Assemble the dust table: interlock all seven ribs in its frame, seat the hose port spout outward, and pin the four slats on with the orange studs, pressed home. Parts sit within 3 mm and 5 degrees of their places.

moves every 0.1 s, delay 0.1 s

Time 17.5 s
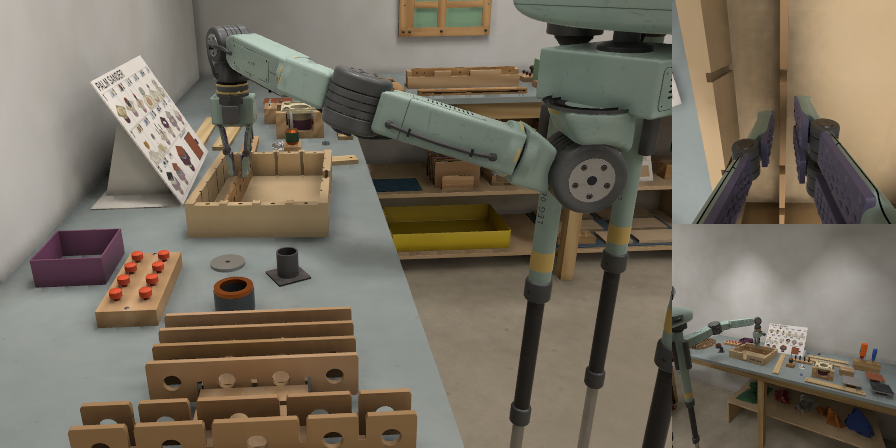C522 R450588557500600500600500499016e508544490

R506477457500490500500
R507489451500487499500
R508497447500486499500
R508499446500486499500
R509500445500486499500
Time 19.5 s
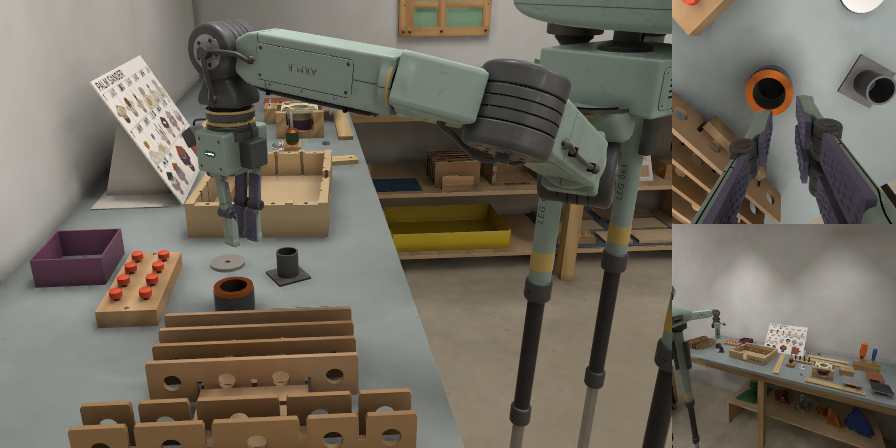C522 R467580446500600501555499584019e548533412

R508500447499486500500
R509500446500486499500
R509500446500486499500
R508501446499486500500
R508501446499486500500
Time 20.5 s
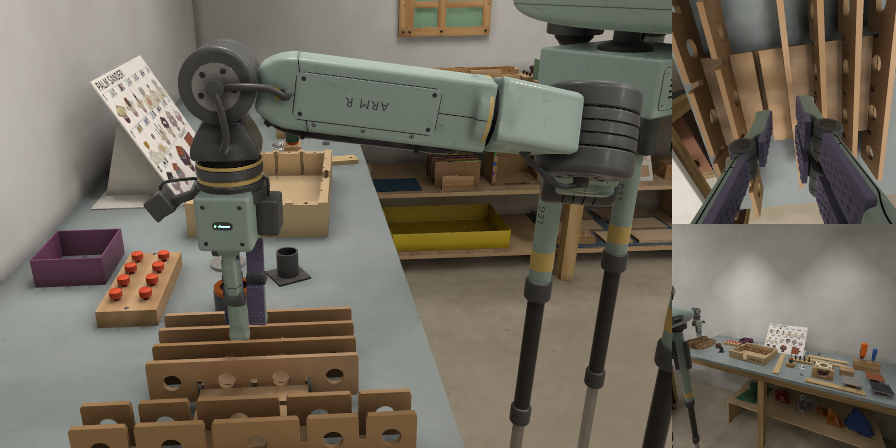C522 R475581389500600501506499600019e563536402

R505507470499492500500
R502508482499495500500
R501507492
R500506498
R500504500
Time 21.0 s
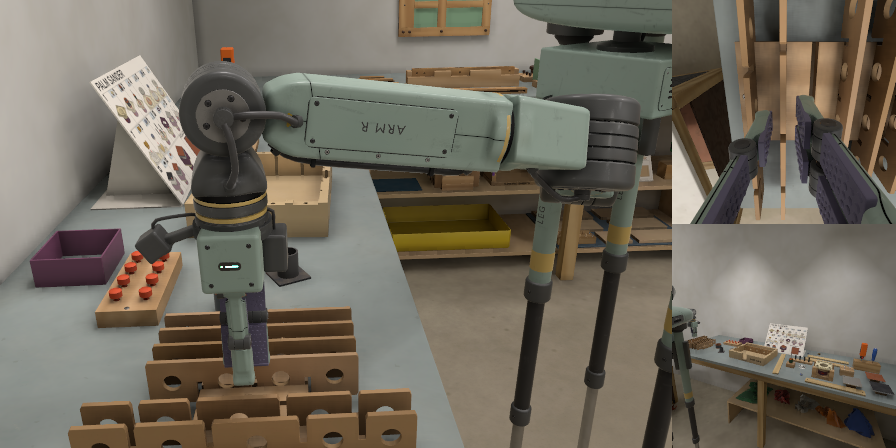C522 R477584377500600500495500600019e563539401

hold
R500501501
hold
hold
hold
R499507500
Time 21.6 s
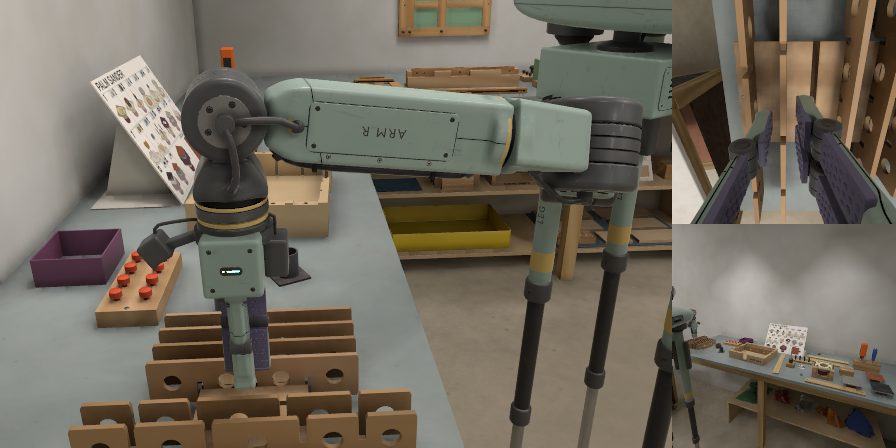C522 R477585377500600500495500600019e563539400

R500514500
R500518500
R500517500
R500514500
R500509499
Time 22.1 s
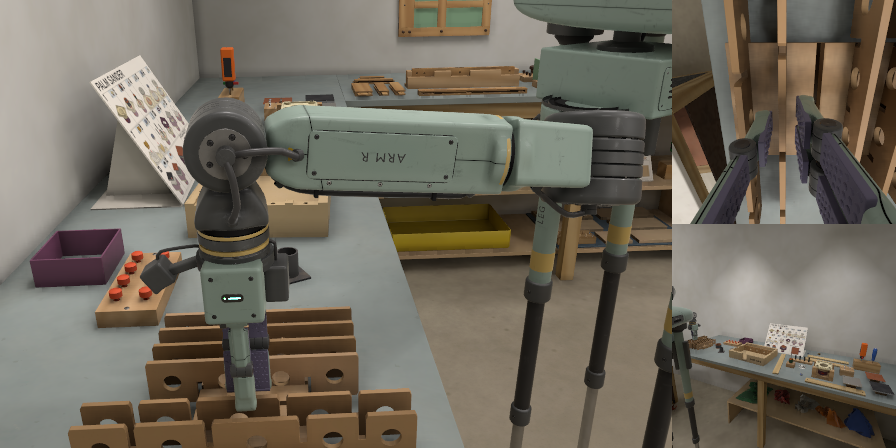C522 R477593377500600500496500600019e564542399

R500506500
R500503500
hold
R500500500500499500481
hold
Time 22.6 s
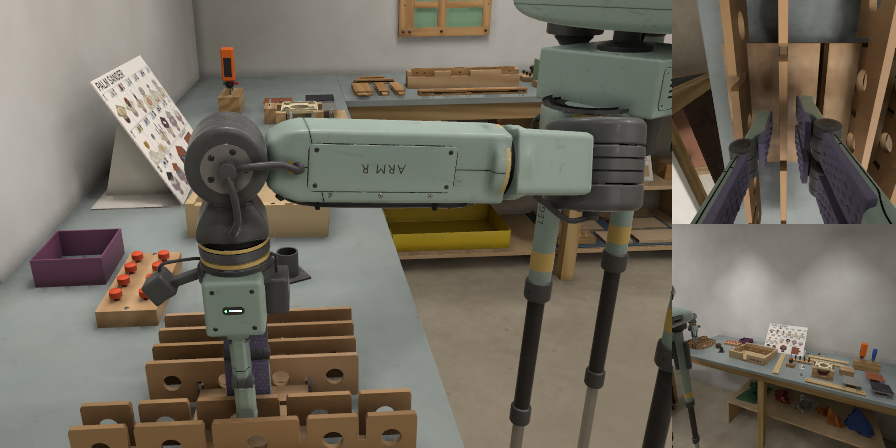C522 R477595377500600500495500600019e564543399

hold
R500500500
hold
hold
hold
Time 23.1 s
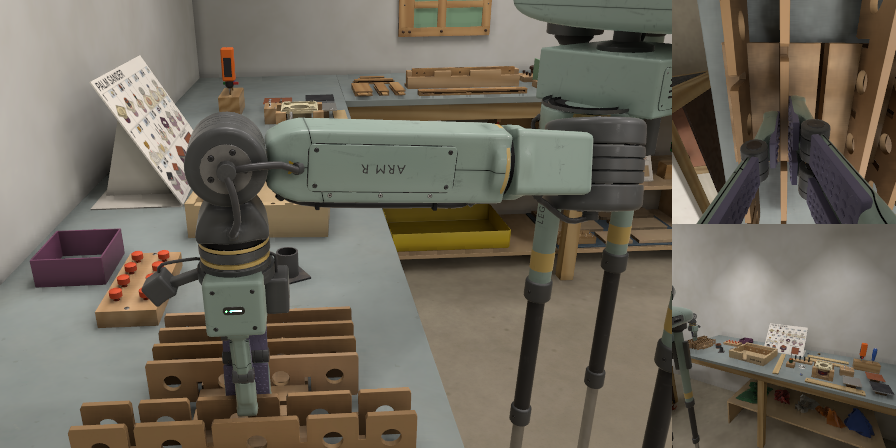C522 R477595377500600500495500600006e564543399

hold
hold
hold
R500489500
R500476500
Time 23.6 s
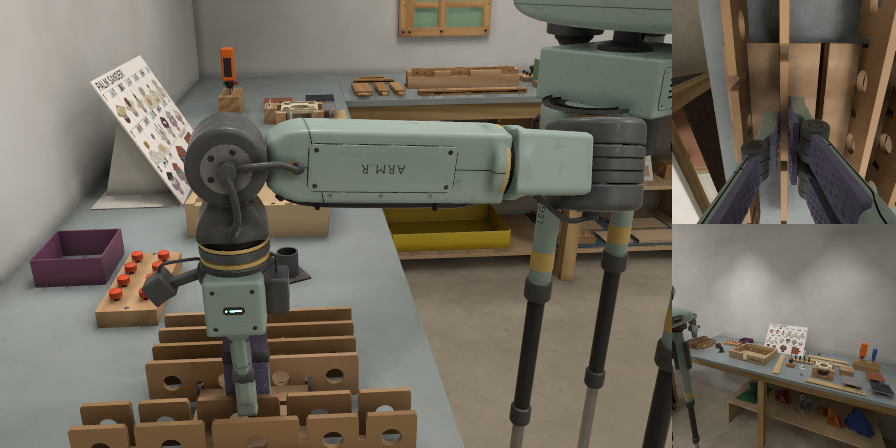C522 R477595377500600500495500600006e564543399

R500459501
R500451505500499500500
R498456521500495500500
R497471539500491500500
R496485551500489500500
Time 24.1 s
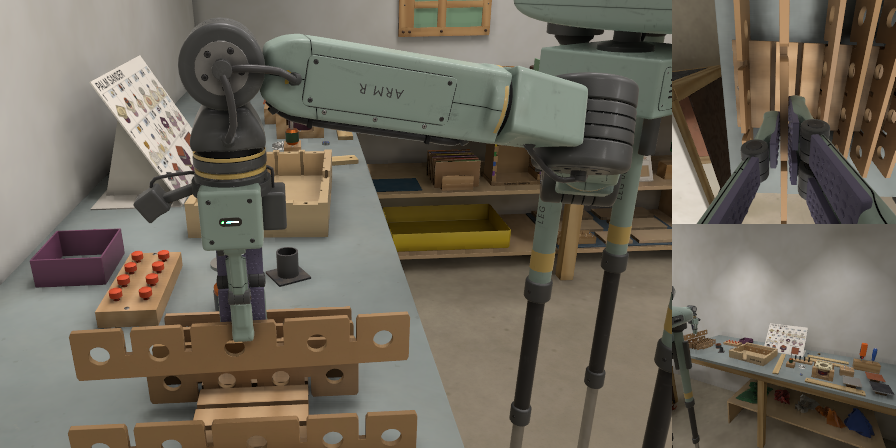C522 R477574383500600500490500599006e562534403

R496493555500487500500
R497498556501486499500e499497502
R496499556501486500500e495501502
R496501556501487500500e493499504
R496500556501487500500e488502504
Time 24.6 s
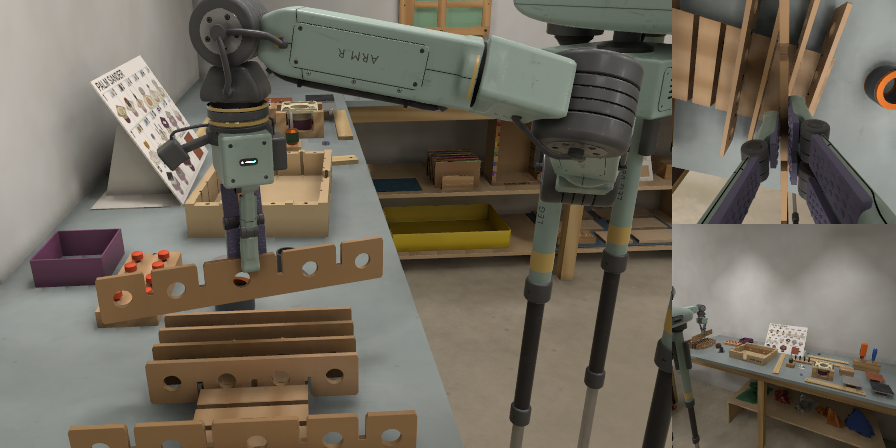C522 R475571413500600499466501594006e563530405

R495499555501487500500e486502505
R495500556501486500500e484499508
R496500556501487500500e480503509
R496500557500487500500e478503511
R496500555500486500500e478499514
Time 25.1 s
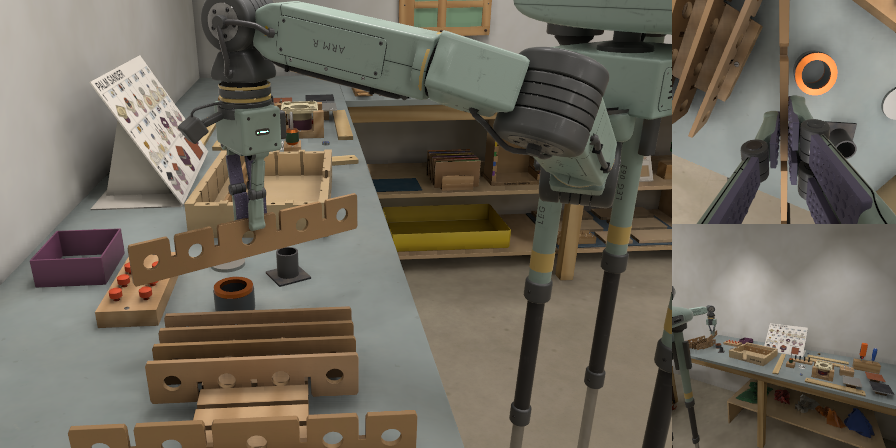C522 R472571443500600500444500583006e555530409

R496499556501486500500e474503515
R496500557501487500500e473503518
R496501556501487500500
R496500556500486500500e473499524
R496499555500486500500e471504525
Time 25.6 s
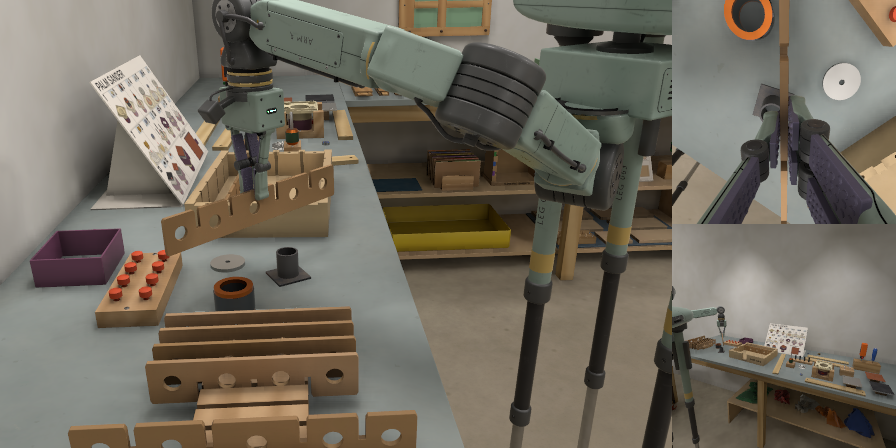C522 R470571472500600500425500567006e542529418

R496500556501487500500e472501529
R496500555501487500500e477495531
R496499556500486500500e474500534
R496499556500486500500e473506535
R496501556501487500500e476504538
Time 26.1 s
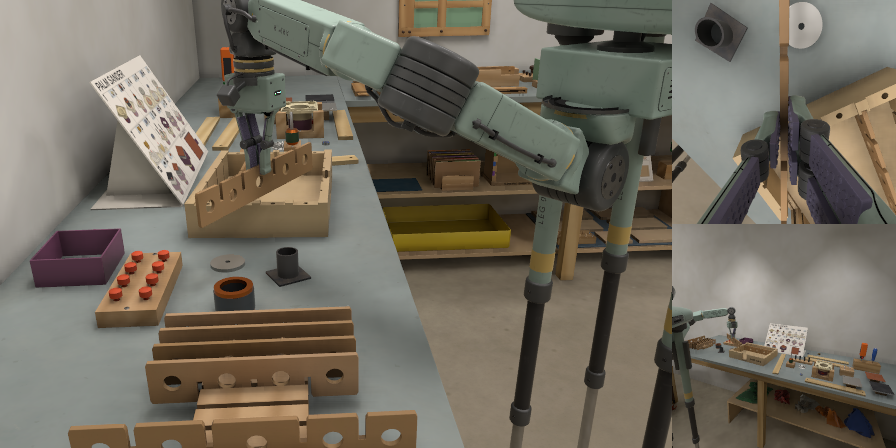C522 R468571502500600500411501545006e527529434

R496500556500487501500e481498541
R496499556500487501500
R496500555500487501500
R496501556501486500500
R496501554501487501500
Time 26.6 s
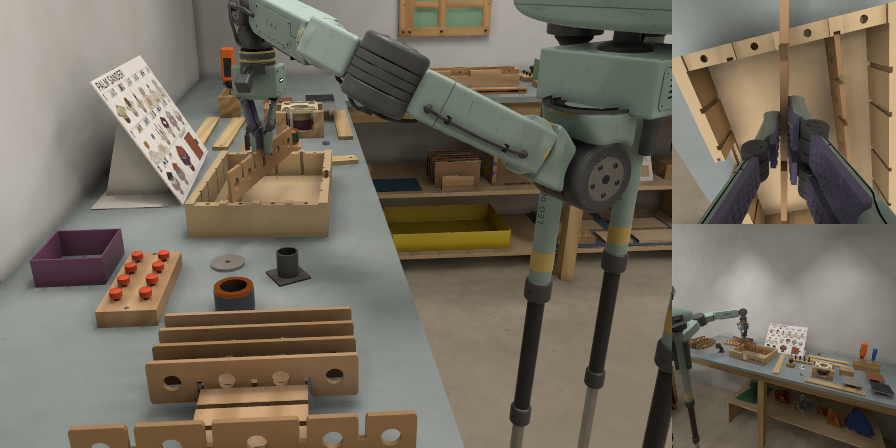C522 R466572532500600499403501522006e517529458

R496502553501487501500
R496505546500489501500
R497508534500492500500
R498510520501495500500
R499509508
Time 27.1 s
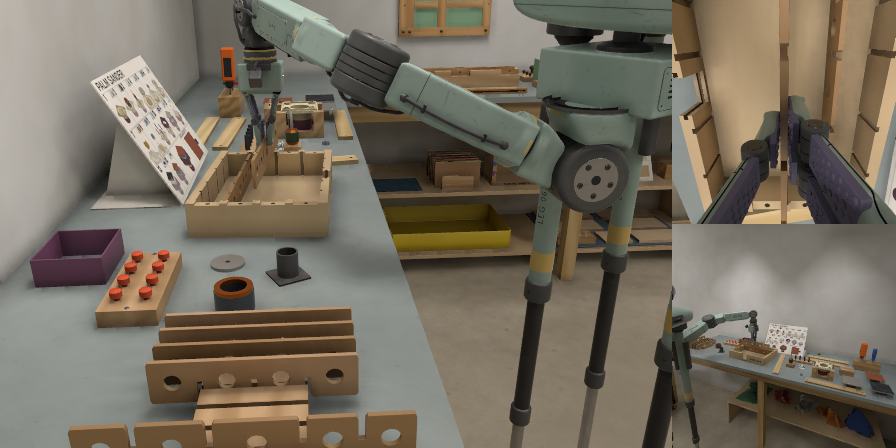C522 R464574556501600500400501503006e513531481

R500507502
R500505500
hold
hold
hold
R500502499499500500500
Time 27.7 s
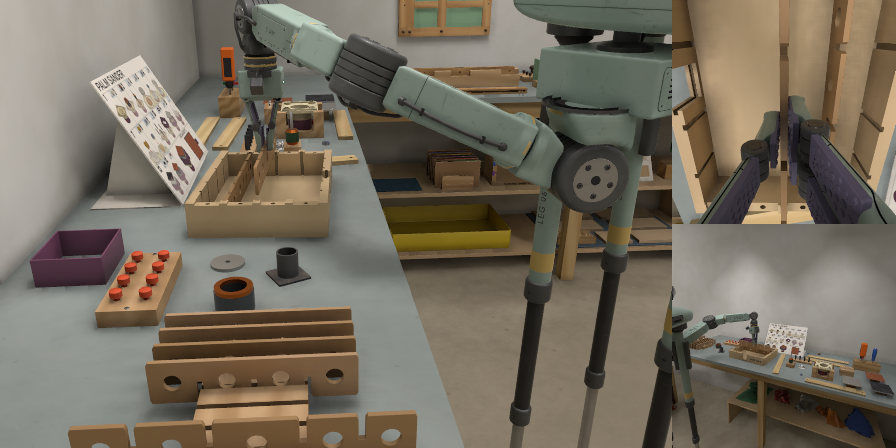C522 R464577557500600501400500502006e512532482

R500504499498501501500
R500506500497501501500
R500506501
R500504502
R500502502
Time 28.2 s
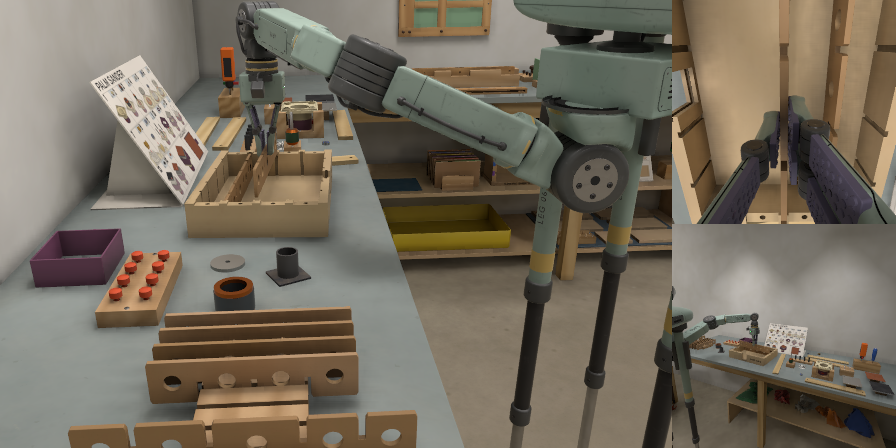C522 R464580557499600497400499502006e512533483

R500502502
R500503500
R500504500501500500500
R500505499502500499500
R500505499
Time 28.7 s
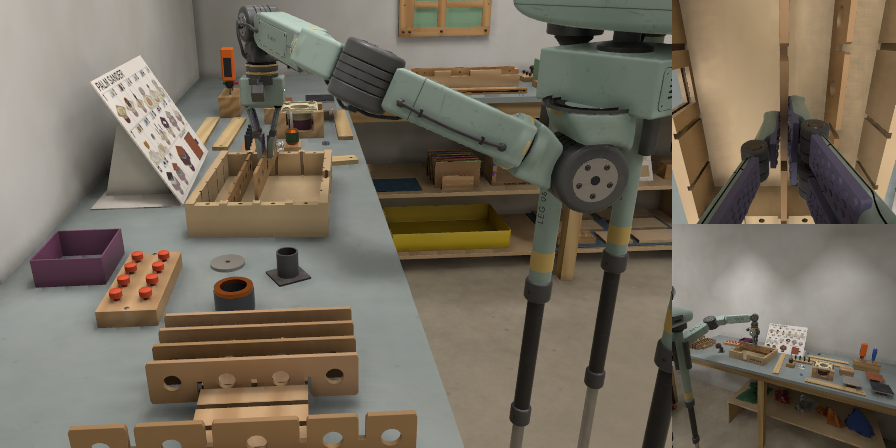C522 R464581557499600498400499502006e512534483

R500505499501500500500
hold
hold
hold
R500504500
R500509500
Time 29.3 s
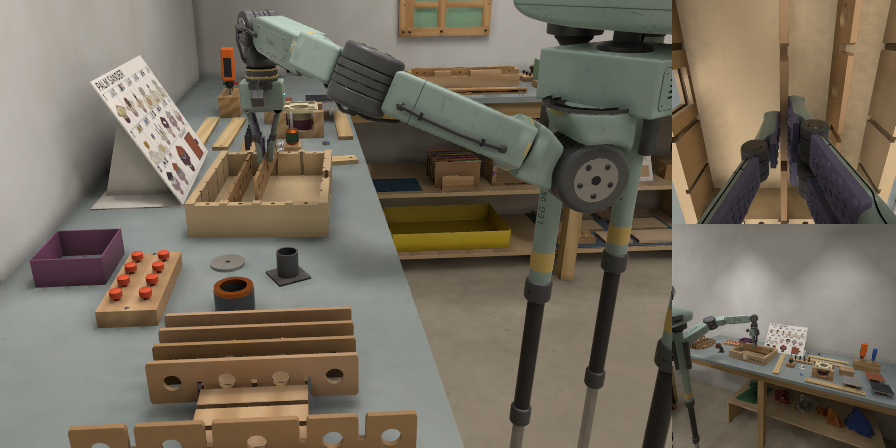C522 R464583557500600500400500502006e511534481

R500515499
R500519499
R500519500
R500516500
R500511500
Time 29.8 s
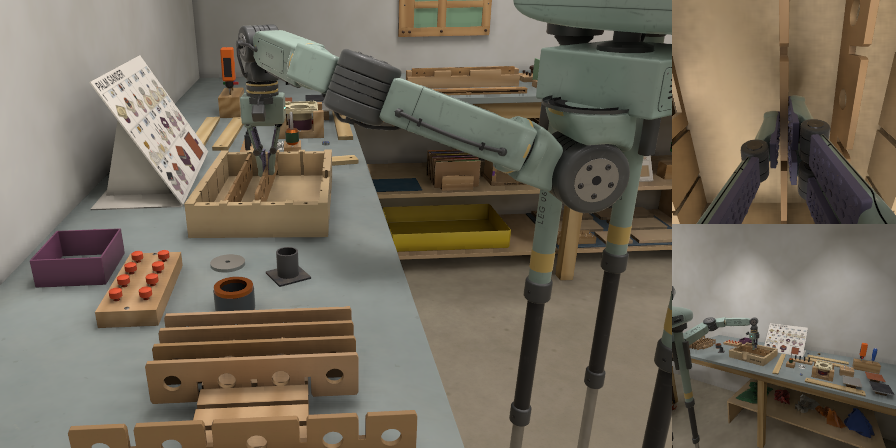C522 R464591557500600500400500502006e510538480

R500508500
hold
hold
R500502500500500500510
hold
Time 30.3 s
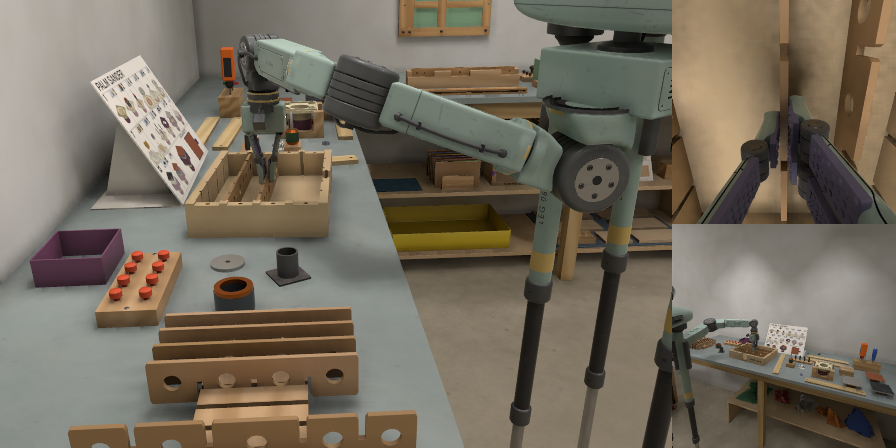C522 R464594557500600500400500502006e509539479

hold
hold
hold
hold
hold
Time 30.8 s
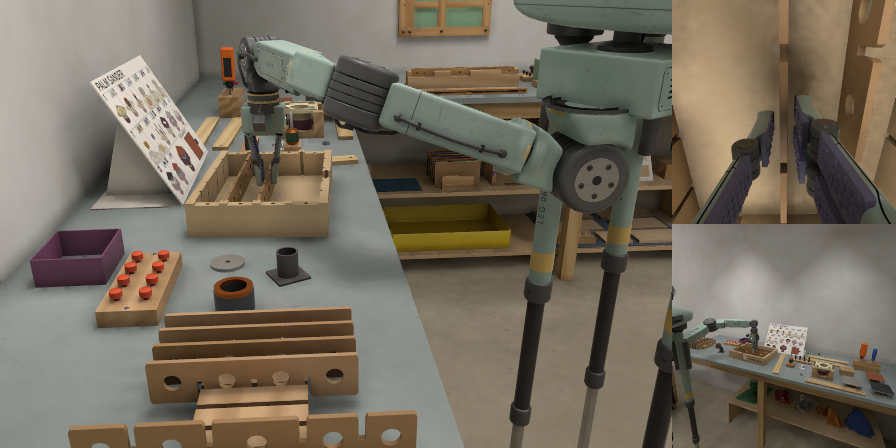C522 R464594557500600500400500502016e509539479

R500488500
R500477497500501500503
R501469485500504500500
R502469469500507500500
R503478456500509500500
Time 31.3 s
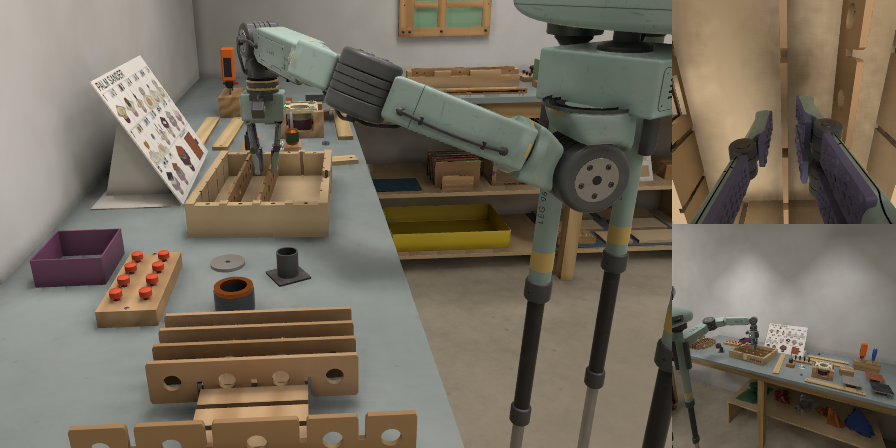C522 R464586555500600500400500505019e511535478

R504490448500511499500
R504497444500513499500e510501450
R504500443500513499500e512504450
R504501445500513500500e514504454
R503500445500513500500
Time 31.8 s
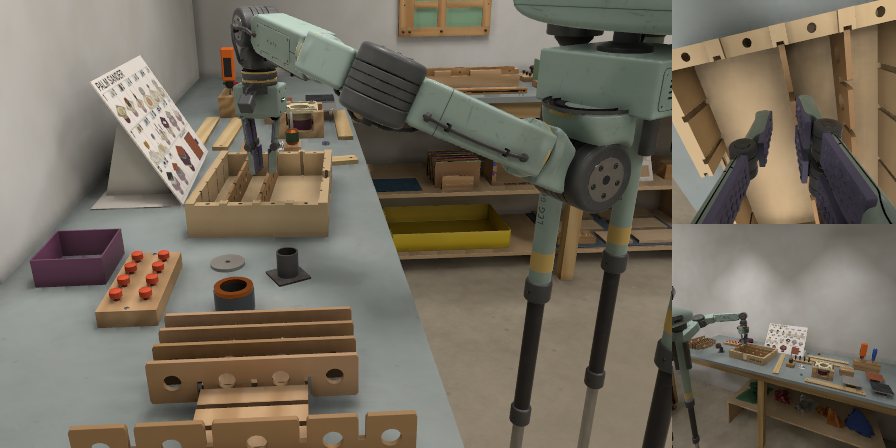C522 R466580528500600501403500525019e516533453

R503500445499512499500
R504501445499512499500
R504501443499513500500
R504500444500513500500
R504500445500512499500
